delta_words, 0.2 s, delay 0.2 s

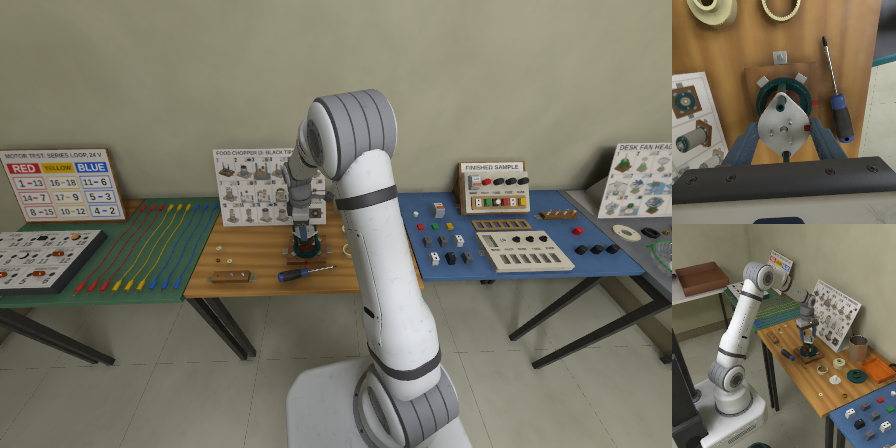R -106 592 564, 0 100 0, 3 0 -100, 62. Base. Camera 710, 0 71 71, 100 0 0

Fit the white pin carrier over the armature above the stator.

R down 3 tipaway 0 open 15 B500500500
